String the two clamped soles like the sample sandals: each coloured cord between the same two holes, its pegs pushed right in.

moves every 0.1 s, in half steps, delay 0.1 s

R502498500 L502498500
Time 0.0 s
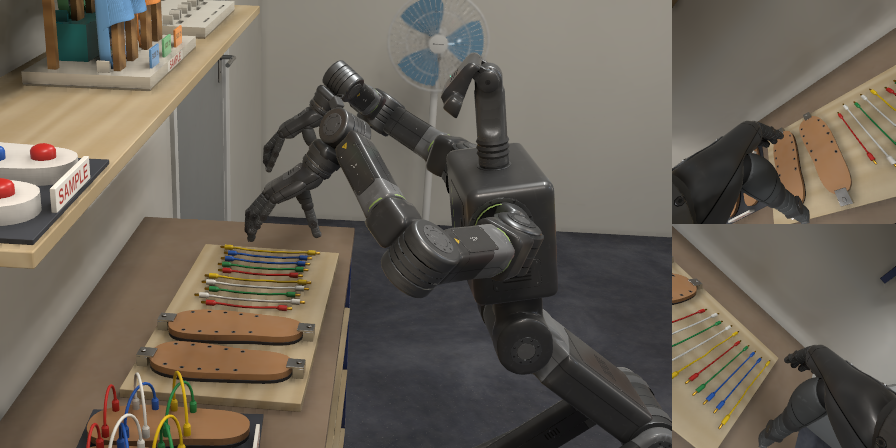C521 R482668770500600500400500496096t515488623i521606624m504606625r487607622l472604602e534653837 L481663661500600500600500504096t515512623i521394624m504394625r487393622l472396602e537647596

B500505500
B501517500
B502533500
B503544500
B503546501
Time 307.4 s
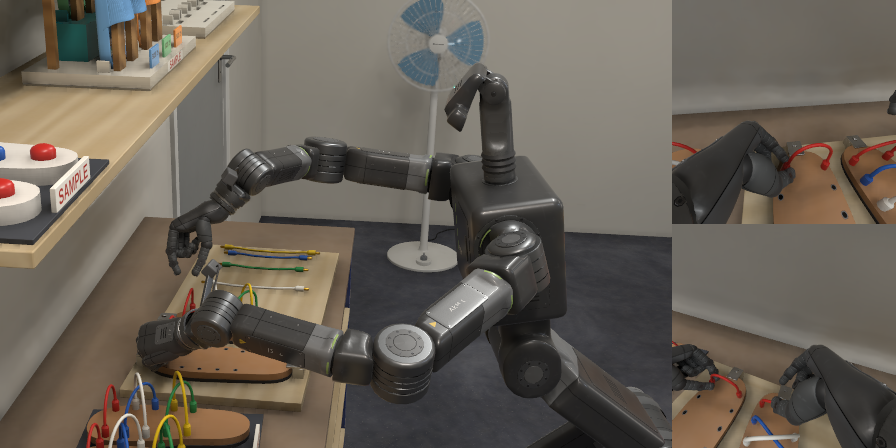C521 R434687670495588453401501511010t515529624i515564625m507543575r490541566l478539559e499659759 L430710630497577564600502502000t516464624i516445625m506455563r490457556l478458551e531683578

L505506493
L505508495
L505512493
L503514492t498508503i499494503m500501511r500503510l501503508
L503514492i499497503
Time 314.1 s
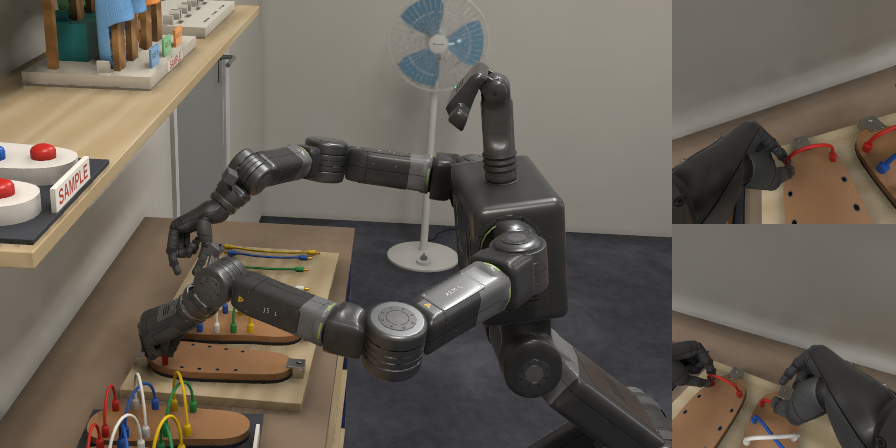C521 R434687670495588453401500511010t515529624i515564625m507543575r490541566l478539559e499659759 L430708628497594535600502503000t516460625i516444626m507457571r490459563l479460556e527674580

L502510502
L502500502
L502500502
L504500503
Lm500500499r500500499
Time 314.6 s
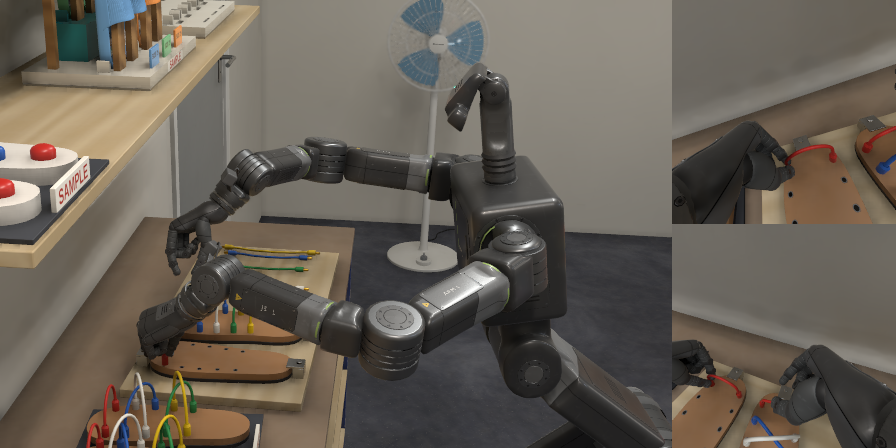C521 R434687670496588453401501511010t515529624i515564625m507543575r490541566l478539559e499659759 L430708628499594535600500503000t516461625i516445626m507457571r490459563l479460556e526674580

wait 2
Lt500495498i501506498m500500501r500500501l500500501
Lt500504499i500498499m499500503r499500502l500500502
Lt500509499i499492499m499500504r500501503
Lt500510499i499491499r500500502l500500502
Lt499508500i498491500r500500502
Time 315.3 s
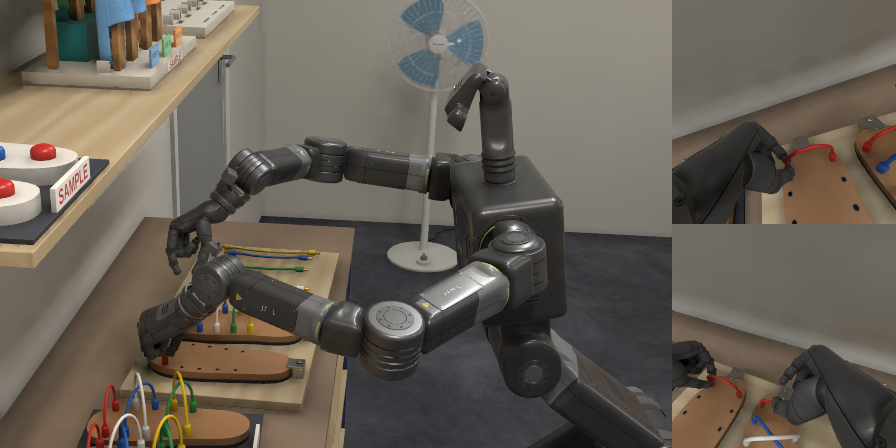C521 R434687670495588453401501511010t515529624i515564625m507543575r490541566l478539559e499659759 L430709629499594535600500503000t516464624i516442625m506457573r490459564l479460558e527674580

Lt499503500i499497500l500501501
hold
hold
hold
R504498519505492505500 L503474496
R507498535511484510500 L507452491
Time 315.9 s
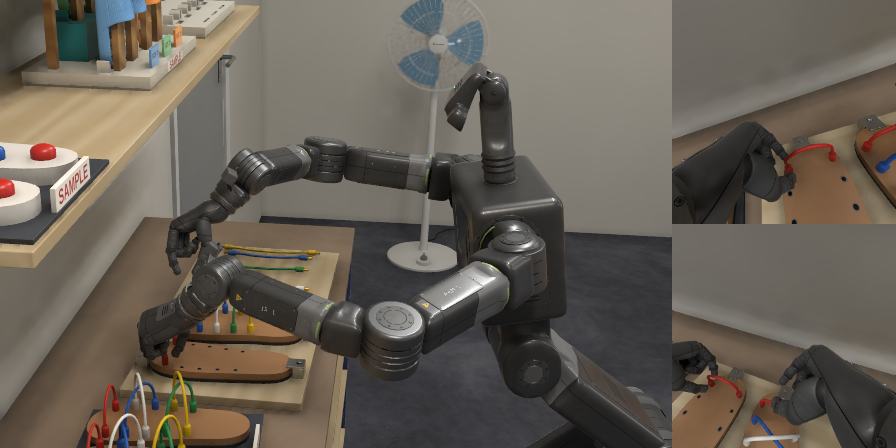C521 R434687670495588454401500510010t515529624i515564625m507543575r490541566l478539559e499659759 L430708628499594534600500503009t515471624i515436625m506457574r490460566l478461559e527674580

R509496552516478514500 L523438481502502500500
R510496558518474515500 L542442469504506501500
R510496558520472517500e513494554 L565452454508508499500e555486453
R512496558520470517500e515492554 L584458447512512500500
R512496558520472515500 L590464444512512500500
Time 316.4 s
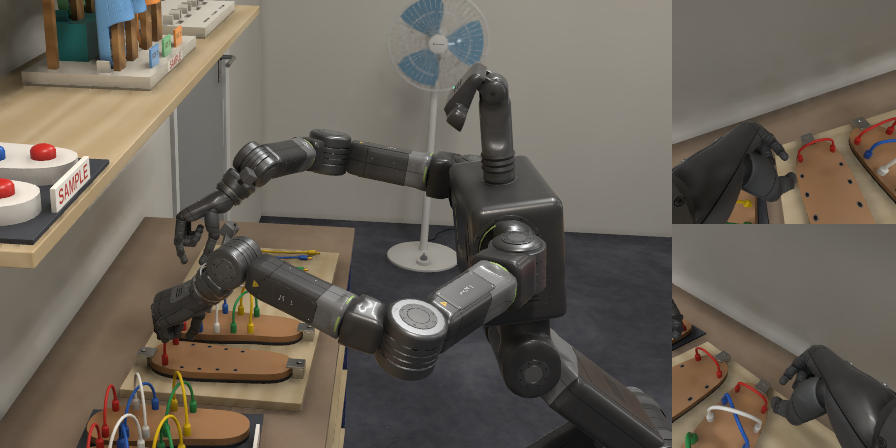C521 R436687684492594467402487487010t515529624i515564625m507543575r490541566l478539559e502659771 L440695620500592538600500499009t515471624i515436625m506457574r490460566l478461559e533670573

R510496560520472515500 L590466444512512500500
R510500560520472517500 L581470450510512499500
R510498560518472517500 L566474462508510499500
R512500562518472515500 L541484477
R512498560520472515500 L515494494502502498500
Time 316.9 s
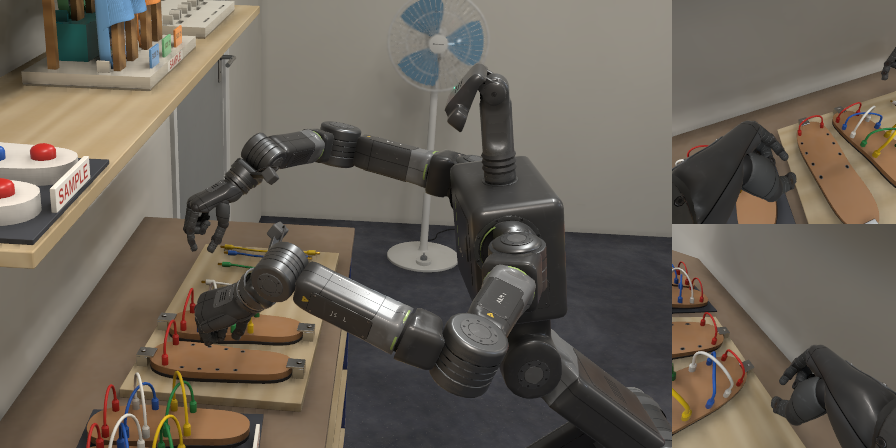C521 R439687700485597482411478460010t515529624i515564625m507543575r490541566l478539559e507658785 L460687607504589546599501490009t515471624i515436625m506457574r490460566l478461559e553669562

R510500558520472517500e526496544 L502498502
R510500560520472517500
R512502562520472517500
R513510564520472515500
R513520568520472515500
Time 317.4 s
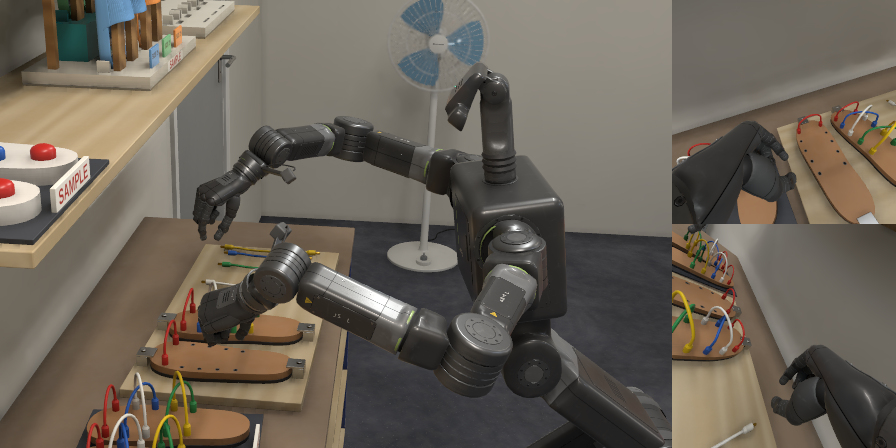C521 R441688716473596495428476435010t515529624i515564625m507543575r490541566l478539559e515658797 L461687607505588547599500489009t515471624i515436625m506457574r490460566l478461559e555669561

R515530571520472517500
R514534573520472517500
R514536575520472517500
R514536575520470515500
R514536575520470515500e547512541 Li501500500
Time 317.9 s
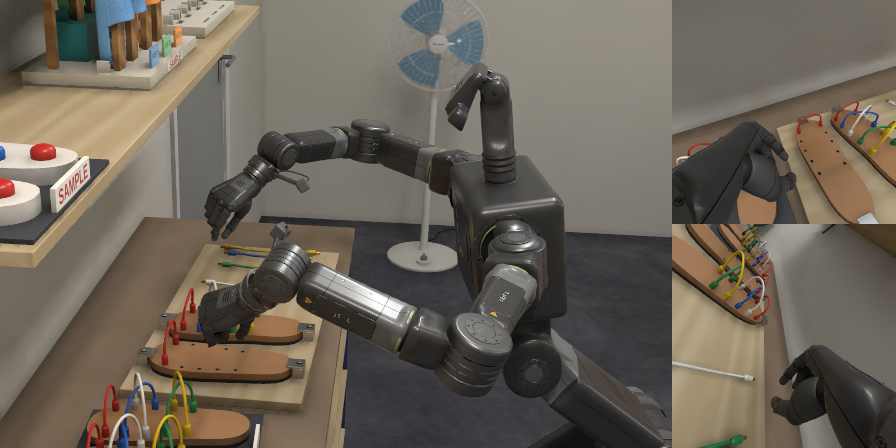C521 R444696735460591503450481415010t515529624i515564625m507543575r490541566l478539559e526663810 L461687607505588547599500489009t515471624i515436625m506457574r490460566l478461559e554669561

R514534575520472517500e544510534
R514534575520472517500e546512532
R514534575520472517500 Li499500500
R512536574520472517500
R512532564518474515500
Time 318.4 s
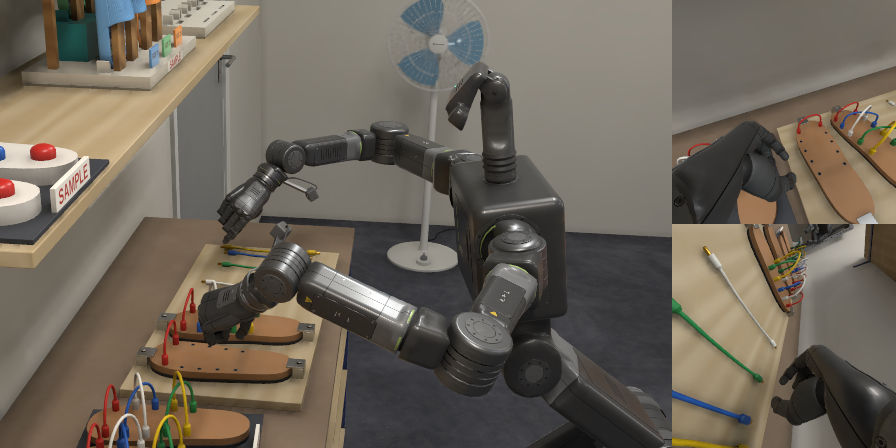C521 R447706754446584507476493403010t515529624i515564625m507543575r490541566l478539559e539667819 L461687607505588547599500489009t515471624i516436625m506457574r490460566l478461559e554669561

R509524552515480512500
R506514529509488507500
R503504510
R502498500
hold
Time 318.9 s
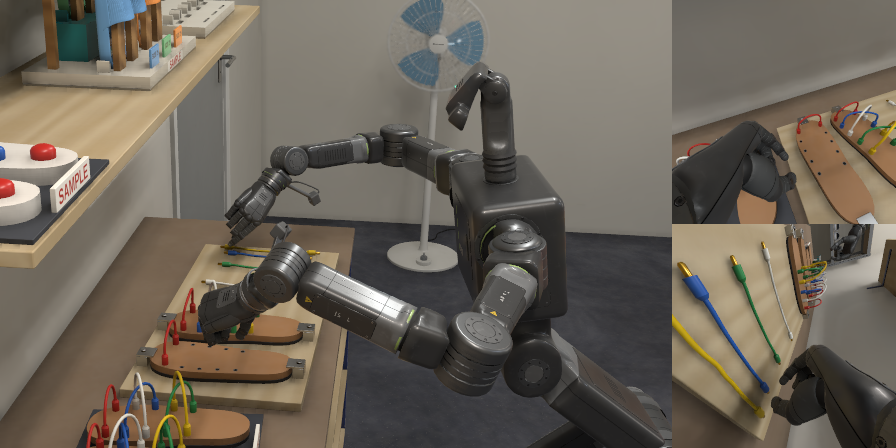C521 R449710763439579507488500401010t515529624i515564625m507543575r490541566l478539559e545669823 L461687607505588547599500489009t515471624i515436625m506457574r490460566l478461559e554669561

hold
hold
L502498498
hold
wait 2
R502516500500496500500t500502500i500499500
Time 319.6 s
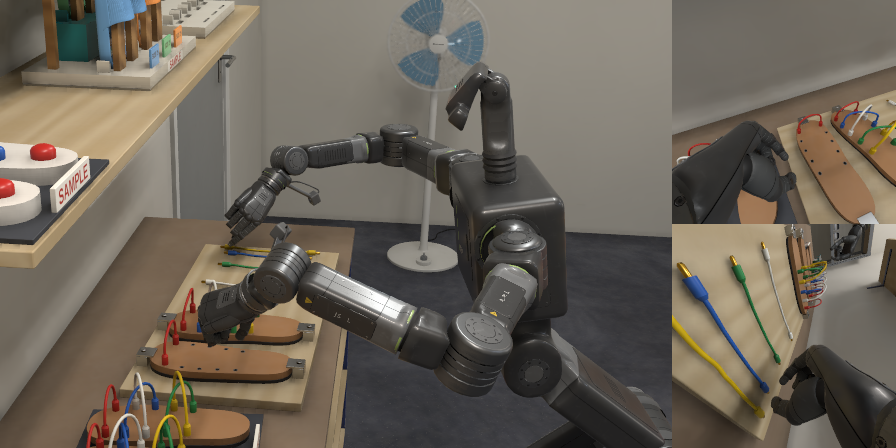C521 R449710763439579507488500401010t515529624i515564625m507543575r490541566l478539559e545669823 L461687607505588547599500489009t515471624i515436625m506457574r490460566l478461559e554669561

R504534501500494500500t501507498i501494498m500500498r500500499l501500499
R504538501t500502500i500499500m500500499r500499500l501500500 L502498500
R502526500500498500500t500506499i501494499m500500499r500500499l500500499
R502512500t500509497i501491497m500500497r500500497l500500498
Rt500498501i500501501m500500501r500500501l500500501
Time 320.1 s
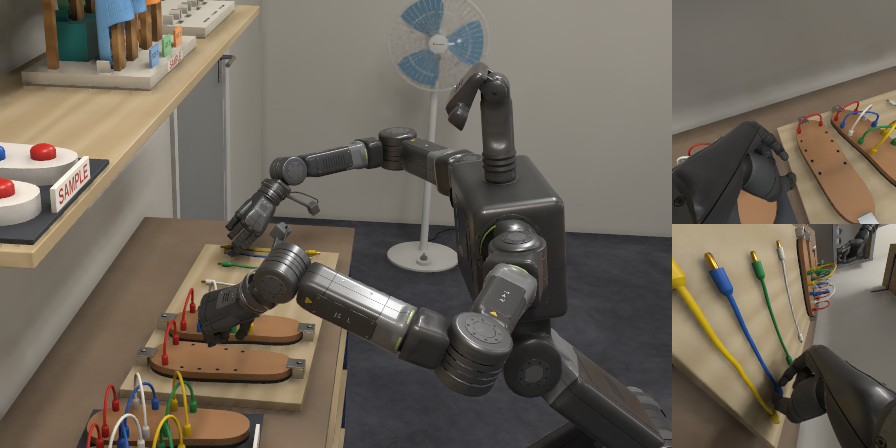C521 R449717763439579506491500400002t515534624i516560625m507543573r490540565l479539559e545671822 L461687607505588547599500489009t515471624i515436625m506457574r490460566l478461559e554669561

Rt500496501i500504501
Rt500495502i499505502
Rt500497501i499505501
Rt500501500i499503501
Rt500506500i500496501
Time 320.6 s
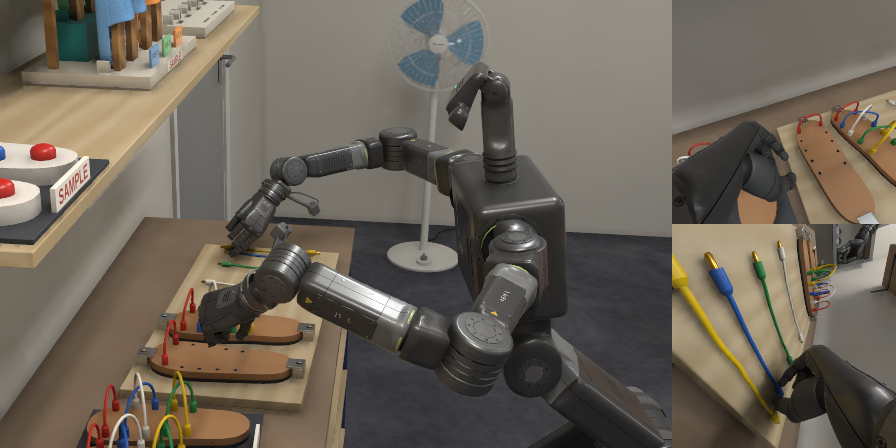C521 R449717763439579506491500400006t515532625i515561625m507543574r490540566l479539560e545671822 L461687607505588547599500489009t515471624i515436625m506457574r490460566l478461559e554669561

Ri500496500
Rt500506500i501494500
Rt501502499i501495499
Rt501506498i501491498m500500499r500500499l500500499
Rt501511496i502487495m500500497r500500497l500500497
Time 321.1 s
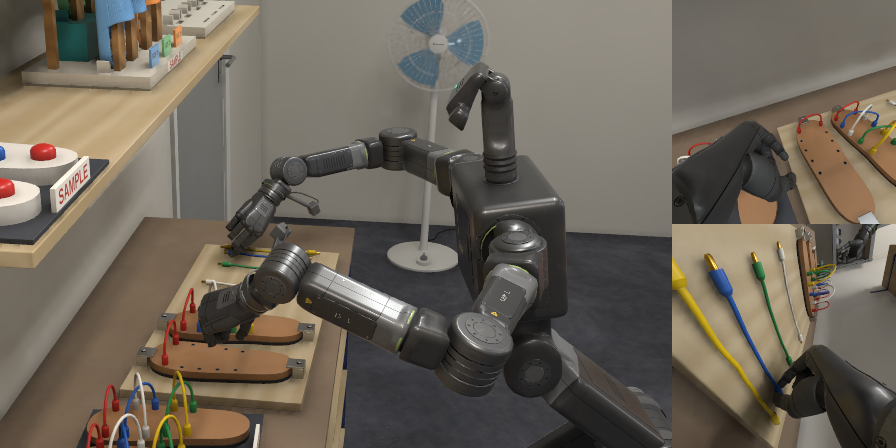C521 R449717763439579505491500400001t515535625i516558627m507543574r490540566l479539560e545671822 L461687607505588547599500489009t515471624i515436625m506457574r490460566l478461559e554669561

Rt501513496i502486495l501500497
Rm500500497r500500497
Rt502513496m500500497r500500497l501501498
Ri502486495m500500497l500500498
Rm500500497r500500497l500500498
Rm500500497r499500497l500500498
hold
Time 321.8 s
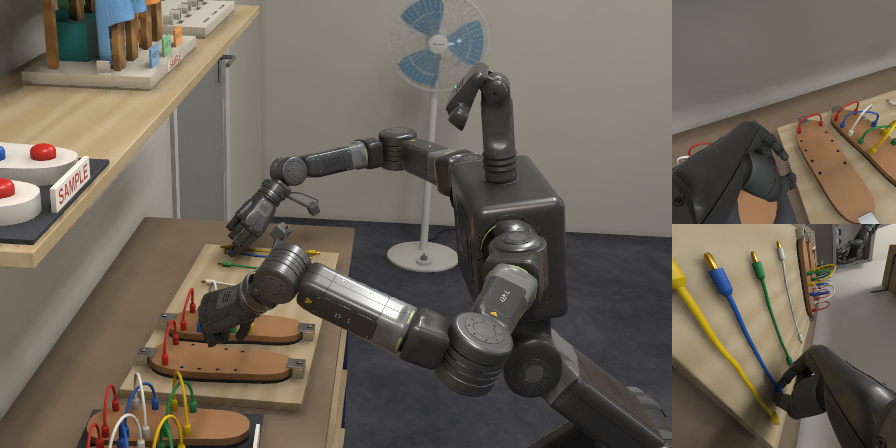C521 R449717763439579505491500400000t515536624i516557626m507543569r491540561l479540555e545672822 L461687607505588547599500489009t515471624i515436625m506457574r490460566l478461559e554669561

Rm500500497r500501497l500501498
R487498504500500498500
R467496506m500500497r500501498l500501498
R445494507501500496500t502511497i502487496m500501498r499501499
R433494505501500496500t501508497i501491497r499501499l500501499e444500466
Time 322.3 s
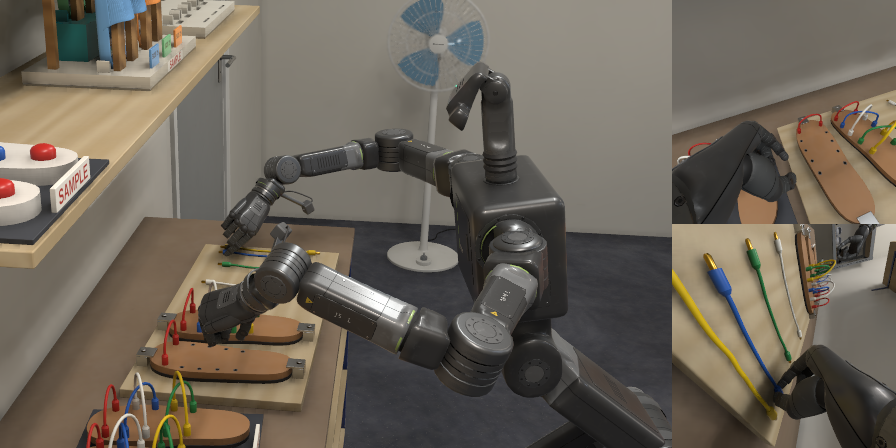C521 R444717763440580505491500400000t515536625i516557626m507544564r490541557l479541552e542672821 L461687607505588547599500489009t515471624i515436625m506457574r490460566l478461559e554669561

R427492506501500496500t501506498i501493498m500501500r500502500e439498459
R425494506501500496500t501507498m500500502r500501501l500500501e438502453
R428498506499500496500i501494498r500500502l501499502
R439506506i501493498m500499502
R455512504500502498500
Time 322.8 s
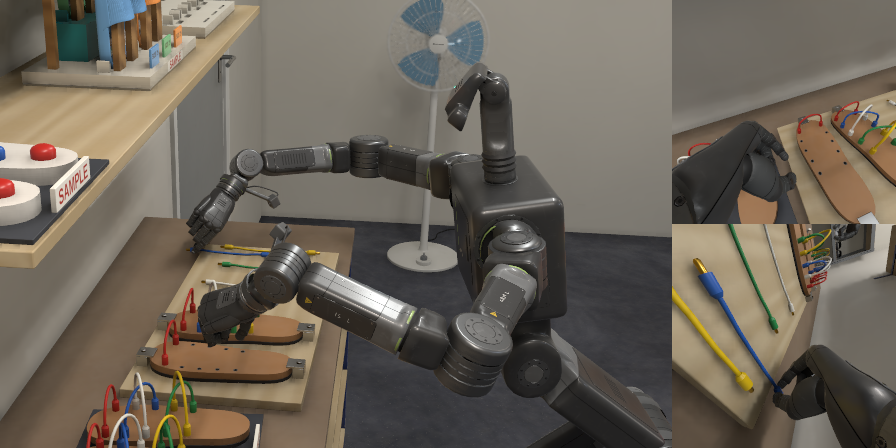C521 R425717765444582505492500400000t515535625i516557626m507544565r490542558l478541553e527673810 L461687607505588547599500489009t515471624i515436625m506457574r490460566l478461559e555669561

R469516504i501493498m500500501r500500501l500500501
R484510502
R496504501
hold
hold
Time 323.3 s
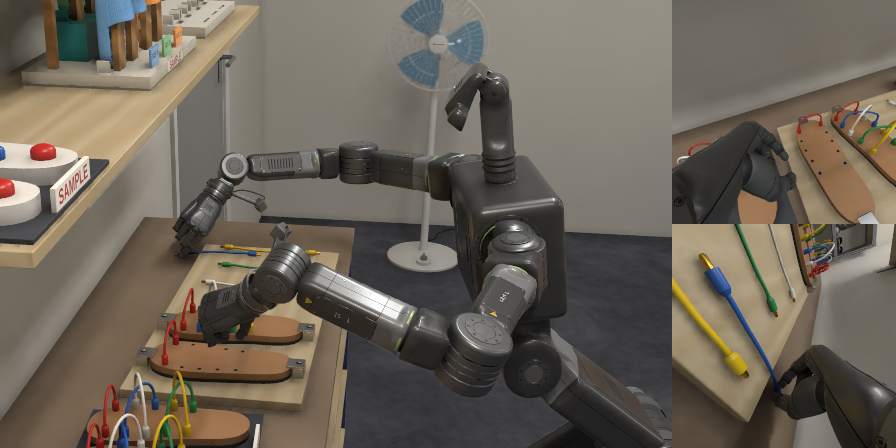C521 R419720766444583505491500400000t515535625i516557626m507544566r490542559l478541554e520675804 L461687607505588547599500489009t515471624i515436625m506457574r490460566l478461559e555669561

Rt501506498i501494498
Rt500503499i500497499
Rt500499500i500501500
Rt500499500
Rt500498500i500502500
Rt500498500i500502500
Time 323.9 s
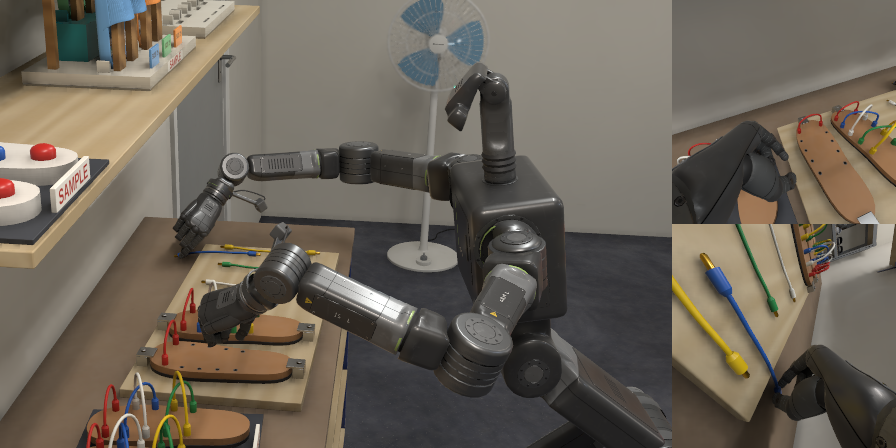C521 R419720766444583505491500400002t515534625i516558626m507544567r490542559l478541554e520675804 L461687607505588547599500489009t515471624i515436625m506457574r490460566l478461559e555669561

Rt500496500i499504500
Rt500497500i499505500m500499503r500499503l500499502
Rt500499500i499503500m500499505r500498503l501498503
Rm499500505r500498504
Ri500500499m499500504r500499503l501499503
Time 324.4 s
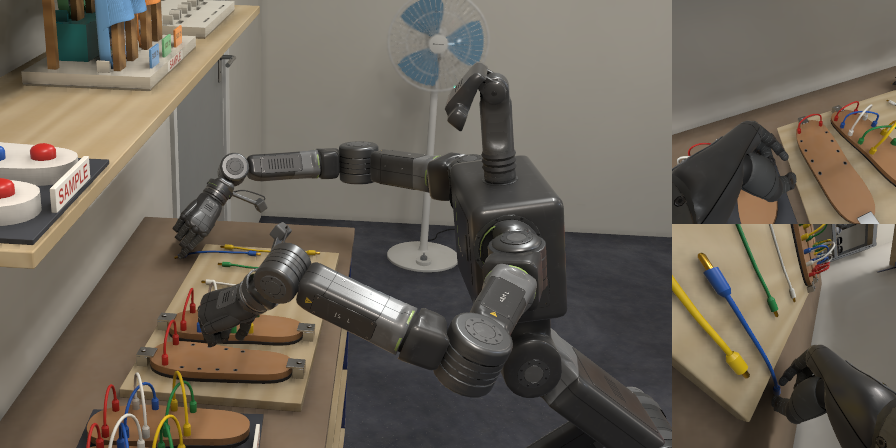C521 R419720766444583505491500400008t515530625i515563626m507543569r490541561l478540556e520675804 L461687607505588547599500489009t515471624i515436625m506457574r490460566l478461559e555669561

R502500500501500506500i500499499
R504504501500500514500m500500502r500500502
R508510501501500520500l500500501
R508510501501500520500m500500501
R506506499500498514500r500501501
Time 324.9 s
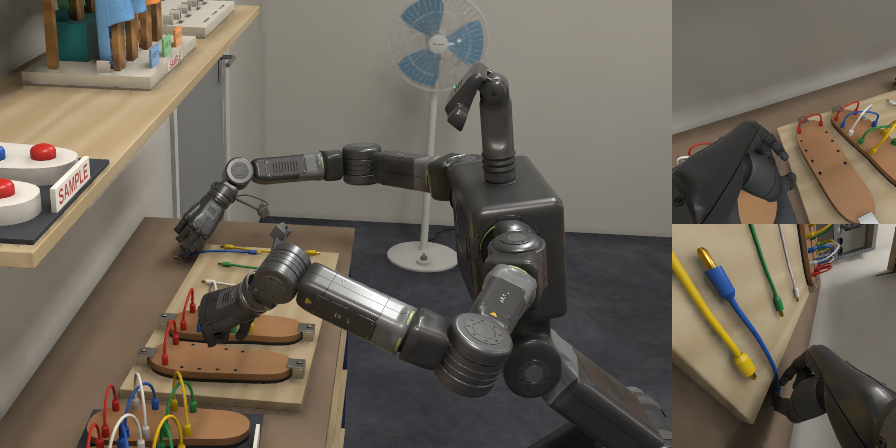C521 R419721766437578506491500400007t515531625i515562625m506543574r490540565l479538559e523677807 L461687607505588547599500489009t515471624i515436625m506457574r490460566l478461559e555669561

Rl500501501
R502500500500500502500
hold
hold
hold
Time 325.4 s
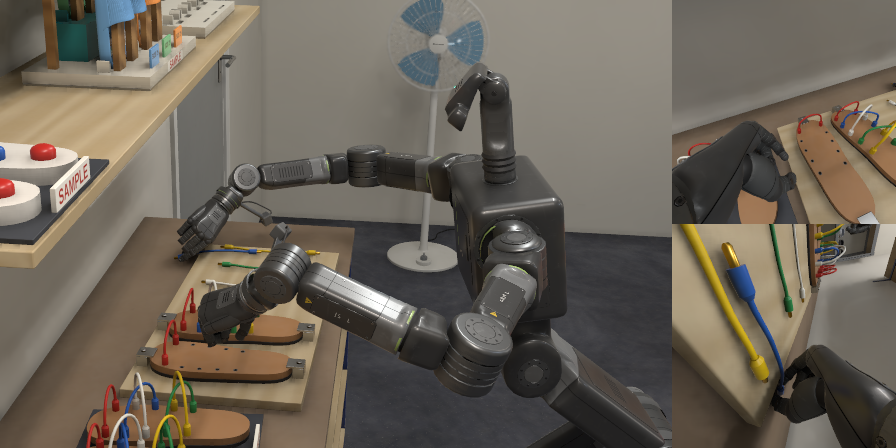C521 R420722766432573506491500400007t515531625i515562625m506543574r490541566l478539560e526678808 L461687607505588547599500489009t515471624i515436625m506457574r490460566l478461559e555669561

hold
Rt500502500i500499500
Rt500506500i500495500
hold
Rt501506500i501494500
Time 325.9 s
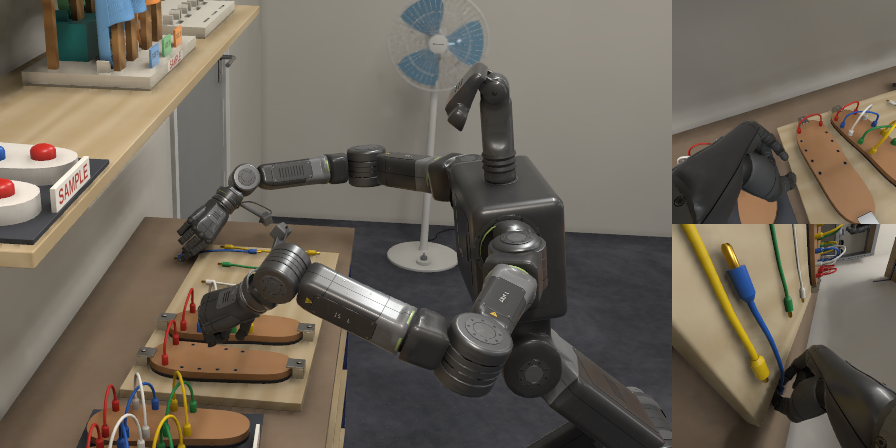C521 R420722766432573506491500400005t515533625i515562626m506543574r490541566l478539560e526678808 L461687607505588547599500489009t515471624i515436625m506457574r490460566l478461559e555669561

Rt500502499i500497499
Rt501510496i502490496m500500499r500500499l500500499
Rt502517493i503483493m500500497r500500497l501500497
R502498500t502515495i503486495
Rt501509497i502491497m500500497r500500497
